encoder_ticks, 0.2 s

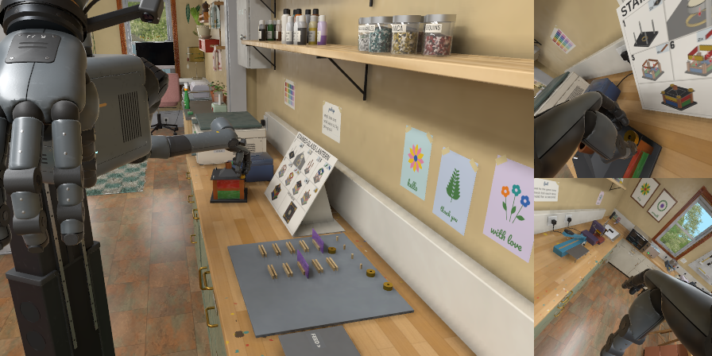R joints 62 114 -43 97 -100 91 -117, 479 -502 530, -1 0 -100, 50 -87 -1, 96, tips 17 -13 122, 29 106 123, 6 107 125, -18 107 121. L joints -35 23 49 97 20 -59 38, 106 753 125, 0 0 -100, -15 -99 0, 31, tips 19 -21 124, 25 -68 125, 6 -68 125, -13 -40 66. Torso joints 848. Base. Camera 741 -761 660, -31 89 -32, 94 33 0
2750,3343,1555,3155,907,3082,713,96,17,-13,122,29,106,123,6,107,125,-18,107,121,1648,2309,2602,3150,2274,1373,2475,31,19,-21,124,25,-68,125,6,-68,125,-13,-40,66,848,0,0,2048

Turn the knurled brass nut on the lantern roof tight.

2751,3340,1557,3157,905,3086,716,96,17,-13,122,29,106,124,6,107,125,-18,107,121,1651,2330,2610,3114,2294,1387,2459,27,15,-25,123,26,-68,125,6,-68,125,-13,-40,66,848,0,0,2049
